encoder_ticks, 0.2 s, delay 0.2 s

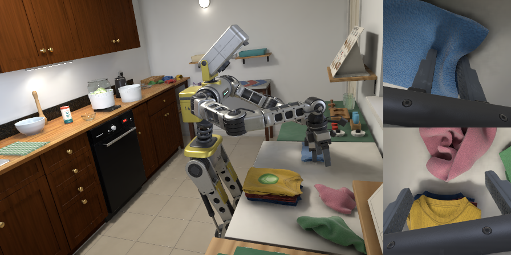R joints 83 48 -78 74 82 -87 10, 559 -321 982, 14 3 -99, 25 -97 0, 95. L joints 62 -6 -67 43 46 -92 42, 532 21 816, 1 16 -99, -3 -99 -16, 28. Torso joints 431. Base. Camera 519 -1425 1501, -38 87 -31, 92 36 -14
2996,2595,1160,2887,2982,1054,2167,95,2755,1985,1289,2539,2567,1002,2530,28,431,0,0,2048

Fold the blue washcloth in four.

2996,2593,1160,2884,2982,1053,2166,95,2757,1978,1278,2517,2557,997,2524,18,431,0,0,2048
